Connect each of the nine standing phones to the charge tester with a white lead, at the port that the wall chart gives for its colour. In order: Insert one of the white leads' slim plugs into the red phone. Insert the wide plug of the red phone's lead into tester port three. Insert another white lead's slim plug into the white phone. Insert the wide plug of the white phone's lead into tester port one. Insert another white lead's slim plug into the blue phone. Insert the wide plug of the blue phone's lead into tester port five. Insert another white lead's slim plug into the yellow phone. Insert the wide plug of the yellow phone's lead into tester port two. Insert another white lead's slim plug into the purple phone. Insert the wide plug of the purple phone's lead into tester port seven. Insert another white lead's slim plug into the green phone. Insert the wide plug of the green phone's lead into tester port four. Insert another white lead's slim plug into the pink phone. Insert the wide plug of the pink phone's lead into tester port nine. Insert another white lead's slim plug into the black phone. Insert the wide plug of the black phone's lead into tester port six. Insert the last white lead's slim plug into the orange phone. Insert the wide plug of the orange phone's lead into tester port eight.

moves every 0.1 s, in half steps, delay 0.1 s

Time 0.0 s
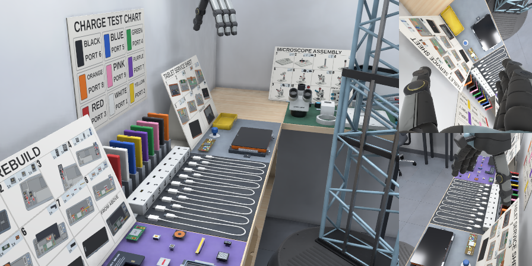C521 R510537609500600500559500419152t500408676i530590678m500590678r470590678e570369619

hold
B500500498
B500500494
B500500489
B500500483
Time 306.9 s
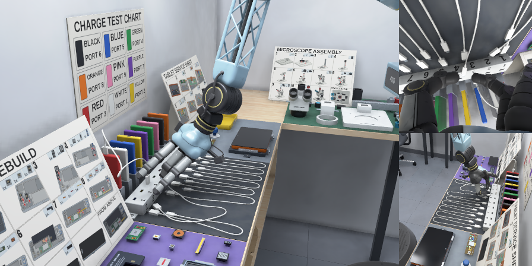C521 R480630497448585505458480411026t500474659i530625657m500524662r470625657e557466515

Rt500444517m500556516
Rt500449507m500550505
Rt500465498m500530498
Rt500482496m500514497
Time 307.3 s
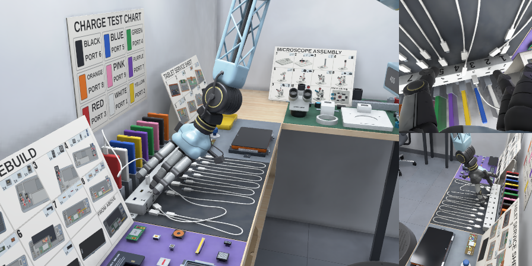C521 R480630497448585505458480411138t500420679i530625657m500582680r470625657e557466515

Rt500491498
Rt500496499
Rt500502500m500496500
R501498502498498501500t500507500m500492500
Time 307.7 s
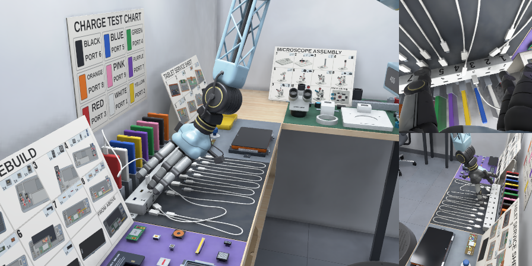C521 R480630497448585505458480411152t500408676i530625657m500590678r470625657e557466515

R501498502497498502500t500510500m500489500
R502500503t500510499m500490500
R503500501497498502500t500509499m500490500
Rt500508499m500490499
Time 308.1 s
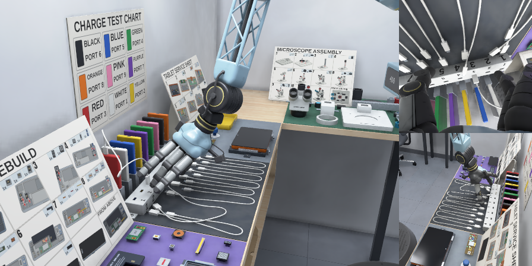C521 R480630497447585503459478411135t500419677i530625657m500577678r470625657e557466518

R503498505t500507500m500489500
R503498501497498502500t500507500m500489500
R503500501t500507500m500489500
R503500505497500502500t500507500m500489500
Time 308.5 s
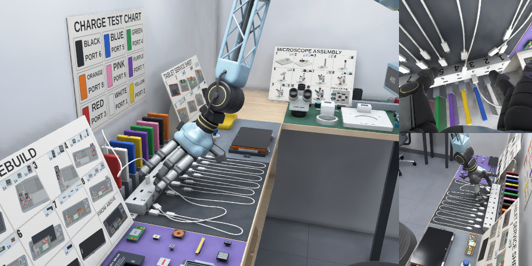C521 R481630498446584501461476411114t500427676i530625657m500564678r470625657e558466523

Rt500508500m500489500e503508533
R503500501499498503500t500508499m500488500
R503500505498498504500t500509500m500488500
Rt500509500m500488500
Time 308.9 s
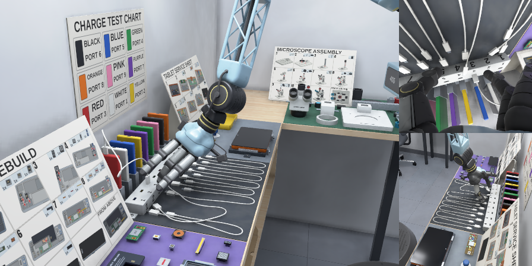C521 R481630498445583500462474411092t500436676i530625657m500551678r470625657e558468529

R503498501497498502500t500509500m500488500
R503498501t500510500m500488500e505508534
Rt500509500m500488500e506512538
R502500503497500502500t500509500m500488500
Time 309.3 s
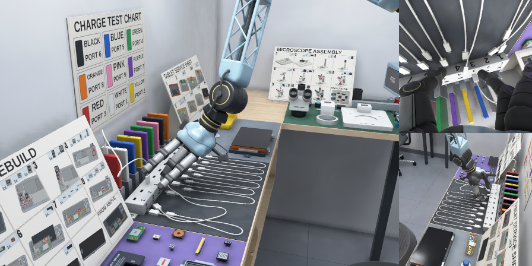C521 R481629499444583498463472412068t500445676i530625657m500537678r470625657e559469534

R503500501497498502500t500510500m500488500
R502498503497498502500t500511500m500488500e506512536
R501498502t500512500m500495500e506514540
R502500503497500502500t500512500m500495500
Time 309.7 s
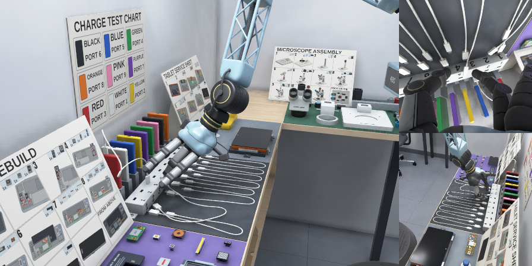C521 R482629499443582496464470412044t500456676i530625657m500523678r470625657e560471541

R503500501497498504500t500512500m500497500
R503500501498498504500t500513500
Rt500513500
R501498502t500503499m500495499
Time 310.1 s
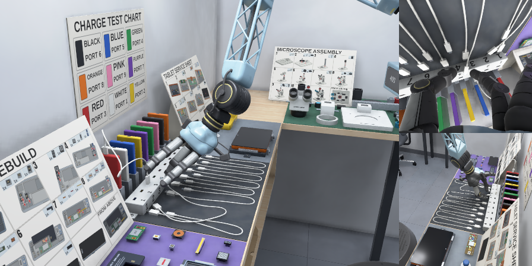C521 R482629499441581494465468412027t500470676i530625657m500520678r470625657e562474548

Rt500509496i500497502m500484494r500495504
Rt500503500i500500499m500501500r500500501
Rt500502500i500501499m500500499
R501504502497498502500t500498502m500509503e507514528
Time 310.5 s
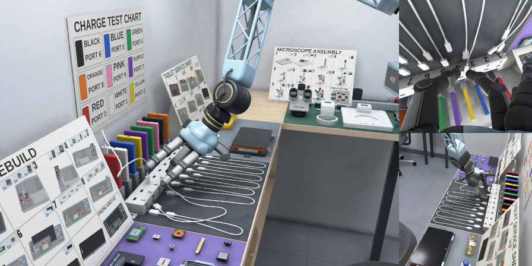C521 R482629499441581494465468412012t500477675i530623658m500513676r470622659e562474548

R504506502491494505500t500501501r500502499e516538569
R506506506487492510500t500503499i500498501m500497499r500500501
R506504506485492511500t500509497i500494505m500487495r500493506e535562607
R506508503485492511500t500502500i500501500m500501500r500499500e543584616
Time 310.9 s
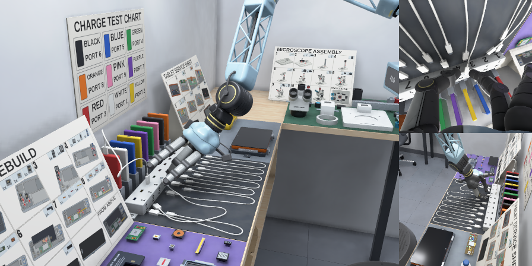C521 R483630500438577487470461413015t500478675i530623658m500516677r470625657e565480560

R506508503485492511500r500502498e555608630
R503504505485494511500m500509503r500508493e568624632
R503502505486494512500r500508493e575632621
R503504505486492512500r500504496e581638606
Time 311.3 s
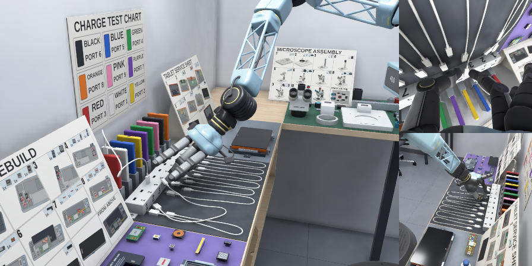C521 R484631501434572477476451416015t500479676i530624657m500518677r470623659e575499584

R503504505486492512500r500501499e588642595
R504504507485492511500
R505506504484492512500e584634558
R504502502486492512500e583628550
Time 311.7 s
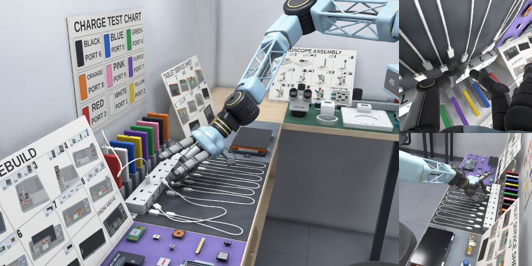C521 R484631502431564467485442420016t500479676i530625657m500519678r470625657e590524602

R503506505
R499504503496498505500
hold
hold
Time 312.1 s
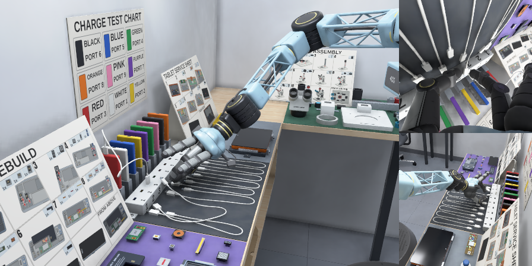C521 R485632502429559462490438422016t500479676i530625657m500519678r470625657e601540608

hold
hold
hold
R502500499
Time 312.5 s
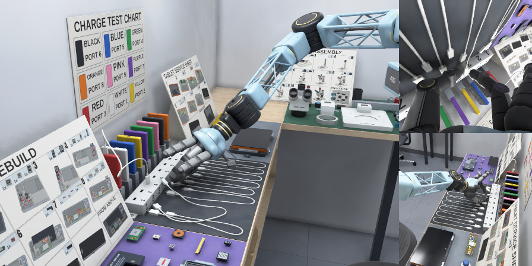C521 R485632502429559462490437423016t500479676i530625657m500519678r470625657e601541608

hold
R501500497
hold
hold
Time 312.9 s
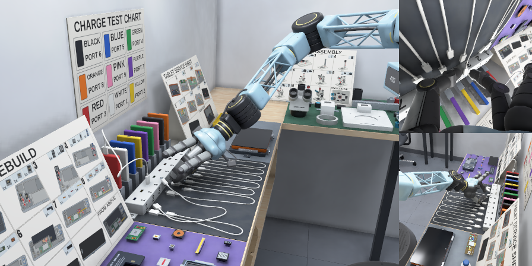C521 R485632502429559461490437423016t500479676i530625657m500519678r470625657e601541608

R494504497497508502500e517552502
R488506495495516503500e531600498
R487506493494520506500e540622494
R490504494496516505500e539614487
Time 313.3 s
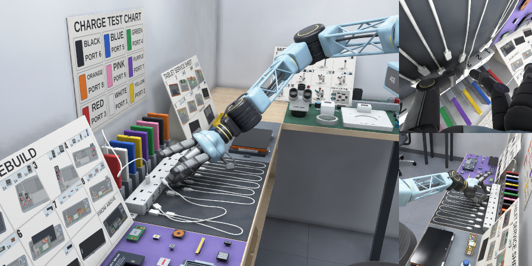C521 R483633501426557465485435425016t500479676i530625657m500519678r470625657e604551608

R491506496498510504500e527582487
R492506498
R493504499
hold
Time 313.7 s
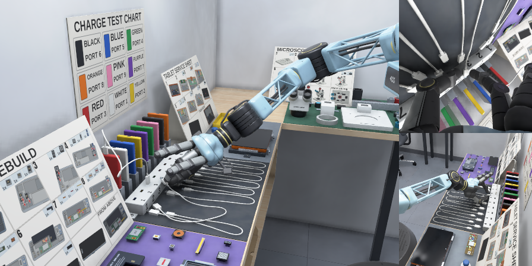C521 R481634500423555469482434427016t500479676i530625657m500519678r470625657e609567606

hold
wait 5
Rt500502500m500498500
R497502499t500505500m500496500
hold
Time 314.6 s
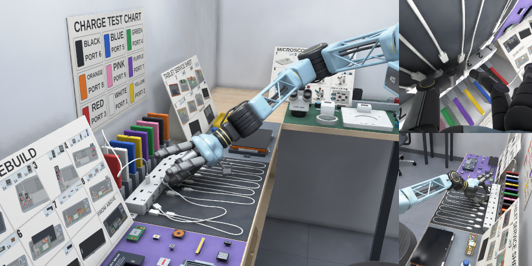C521 R481634500422555469482434427015t500480676i530625657m500518678r470625657e609568606

Rt500505500m500496500
Rt500505500m500496500
R500498500t500505500m500496500
Rt500505500m500496500
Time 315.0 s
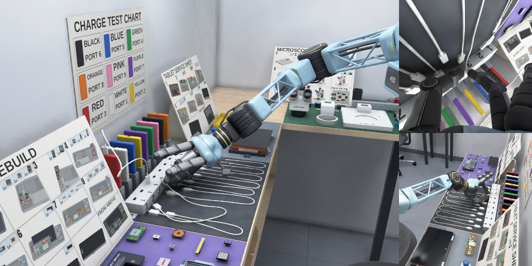C521 R481634500422555469482434427005t500486676i530625657m500514678r470625657e609568606

Rt500505500m500496500
Rm500496500
R502498499t500501500m500498500
R502494499t500508496i500497503m500486494r500497502
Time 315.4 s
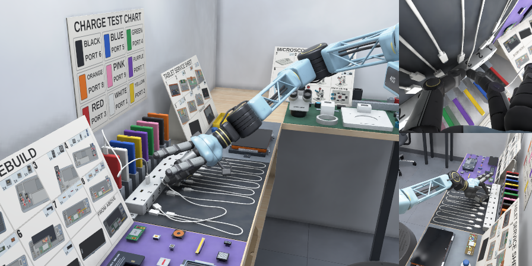C521 R481634500422555469482434427000t500489676i530625657m500511679r470625657e609568606

R503488501t500517491i500493506m500473485r500494505
R506480499t500524486m500464477r500493506
R510470497i500492506r500492506e510500506
R514462497t500519490i500492506m500463476r500492506e519512505
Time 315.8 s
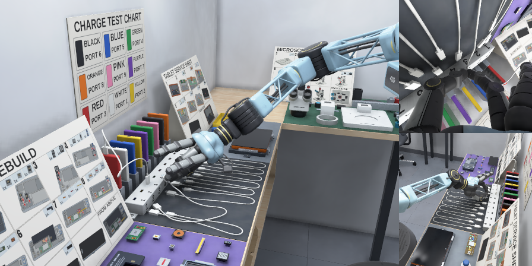C521 R482631500422555469482434427000t500496672i530619662m500510678r470619662e609566606

R516458496t500515493i500492506m500463477r500492506e516502507
R510472497t500516492i500492505r500492505
Ri500492505r500492505
Ri500492505r500492505
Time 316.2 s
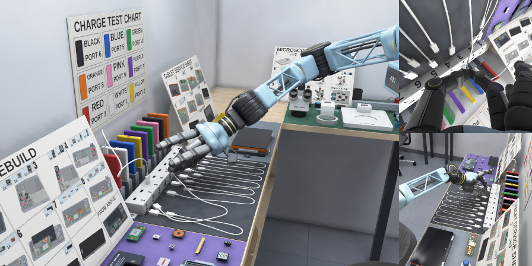C521 R484624499422555469482434427000t500498672i530609669m500510679r470609669e612566608

Rt500516491i500492505m500462476r500492505
Ri500492505r500492505
hold
hold
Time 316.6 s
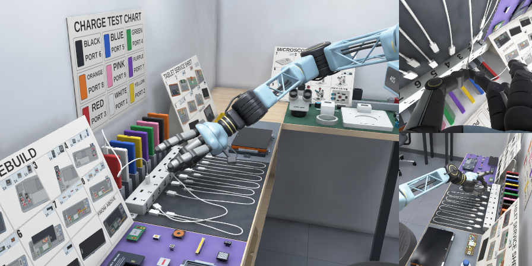C521 R484624499422555469482434427000t500498672i530600674m500510679r470600674e612566608

R494514501
R488530502e490502494
R486540503e486502492
R490538503e487500493
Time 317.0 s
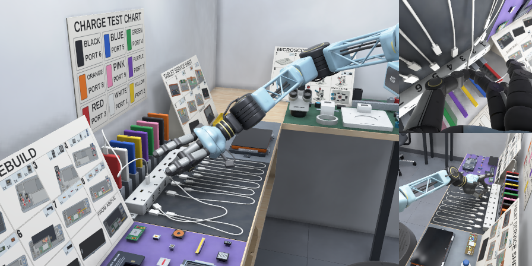C521 R482628500422555469482434427000t500498672i530598676m500510679r470598675e611567607

R494528501e493502495
R496516500
R500508500
hold
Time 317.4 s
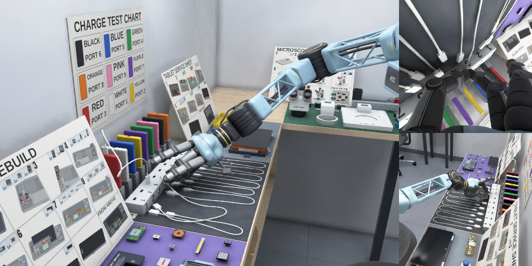C521 R481634500422555469482434427000t500498672i530598676m500510679r470598675e609567606

R500500500
hold
R500500500
hold
Rt500512494i500500499m500470484
Rt500504498i500500499m500489495
Rt500499500i500501500m500501500
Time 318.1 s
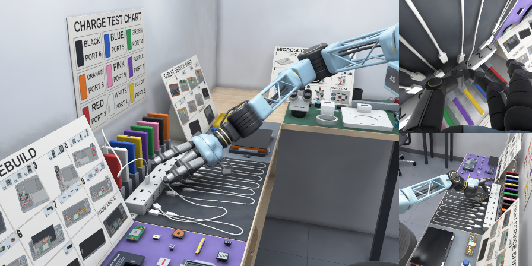C521 R481634500422555469482434427000t500498672i530597676m500509679r470598675e609568606

Rt500496501i500509496m500503500r500509495
Rt500491502i500515492m500504499r500515491
Rt500486503i500518488m500505499r500519487
Rt500485503i500514489m500506499r500517488
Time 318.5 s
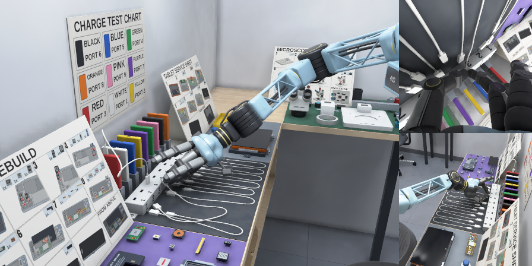C521 R481634500422555469482434427000t500492673i530608670m500514679r470608670e609568606

Rt500488502i500510492r500512490
Ri500509492r500508494
Ri500508493
Ri500508493r500505496
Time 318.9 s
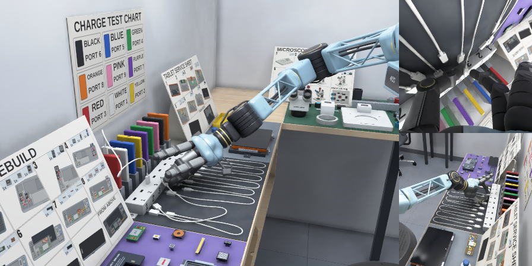C521 R481634500422555469482434427017t500479676i530618663m500520678r470620661e609568606

Rt500499500i500506494
Ri500505496r500503497
Ri500504496
Ri500503497
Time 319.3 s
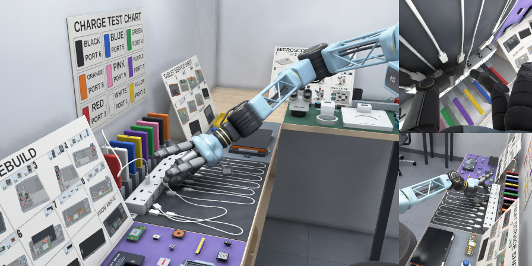C521 R481634500422555469482434427018t500478676i530621660m500520678r470624657e609568606

Ri500504496
Ri500505496
hold
Ri500504497
R503498501i500501499
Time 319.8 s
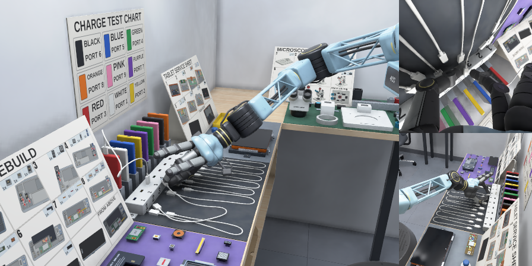C521 R481634500422555469482434427018t500478676i530625657m500520678r470625657e609568606

R506496503
R512492505
R515490506
R515490506e516502507
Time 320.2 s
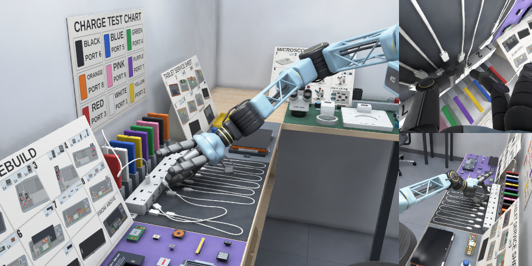C521 R483633501422555469482434427019t500478676i530623658m500520678r470625657e610567606

R512490505e517508506
R508494502e511508503
R503498501
hold
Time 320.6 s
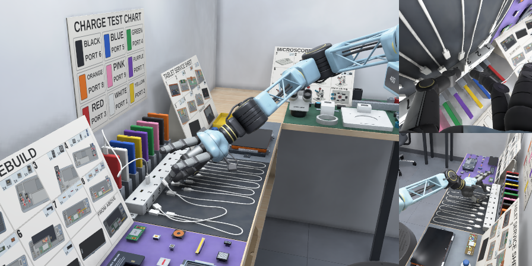C521 R485631502422555469482434427019t500478676i530623658m500520678r470625657e613568608

hold
hold
R516470500e514494508
R532438500e532496516
R540418493e526482517
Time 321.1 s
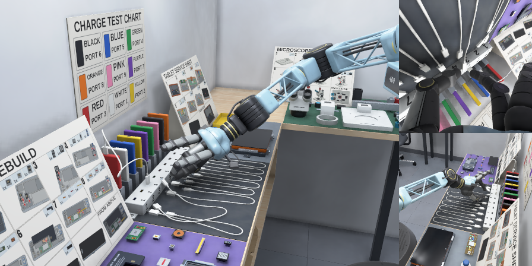C521 R487627502422555469482434427019t500478676i530623659m500520678r470625657e614568609

R536414487
R534408483
R533412486
R520446491
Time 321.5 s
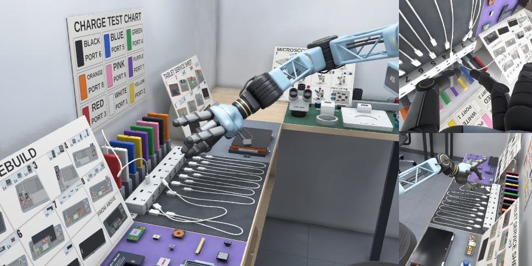C521 R495608499422555469482434427019t500478676i530623659m500520678r470625657e618561612

R504482495
hold
R500500500
hold
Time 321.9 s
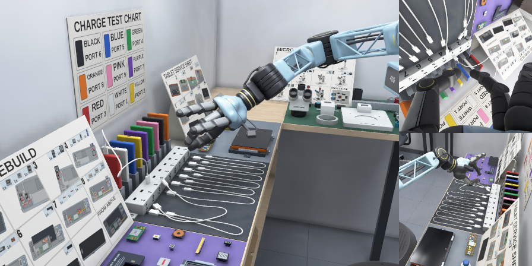C521 R497604498422555469482434427019t500478676i530623659m500520678r470625657e617556614

hold
hold
R502502496
R503502494501498497500
R504502491501496497500
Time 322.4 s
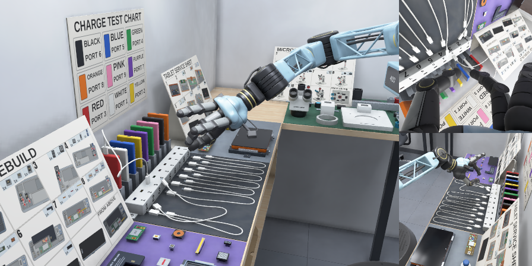C521 R497604498423555469482434427019t500478676i530623659m500520678r470625657e618556614

R506502490502494499500e488476500
R508504486502494499500e490476503
R508502486501494497500e487470501
R510504485501492497500e488472500
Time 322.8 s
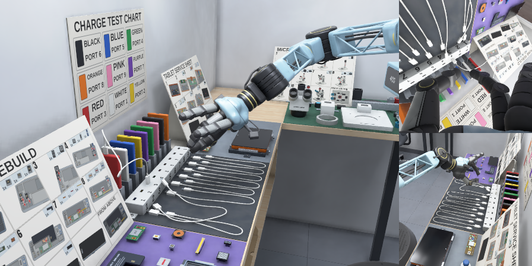C521 R499605495425556467484435426019t500478676i530623659m500520678r470625657e616552614

R511504482502490496500e486470499
R511504482502490496500e483464498
R513506483502492496500e480456497
R515506482502490496500e479452496
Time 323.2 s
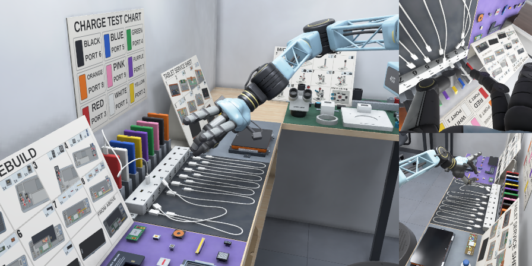C521 R501606492428559463487436424019t500478676i530623659m500520678r470625657e613546614

R515506482504488495500e478452494
R515508482503488494500e479448496
R517506481503490494500e479448496
R520504482503490494500e476444495
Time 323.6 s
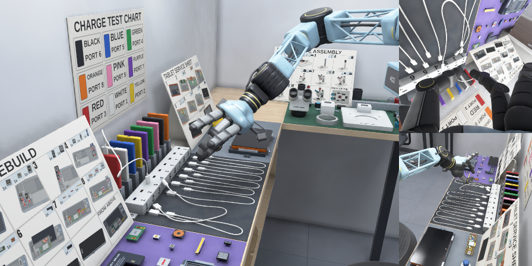C521 R504608488433562459491439422019t500478676i530623659m500520678r470625657e608536613

R521506484503488494500e479440491
R520506486503488494500e476434486
R520504486503488494500e477434483
R522506485505488493500e476436482
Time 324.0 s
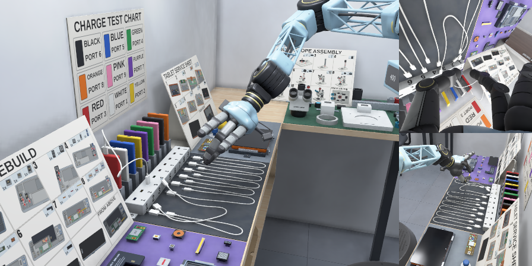C521 R509608484439566455496441419019t500478676i530623659m500520678r470625657e604524611

R523506487505488493500e478434481
R522500490505490493500e476426477
R521504493505490493500e476428474
R519502494505490493500e477426472
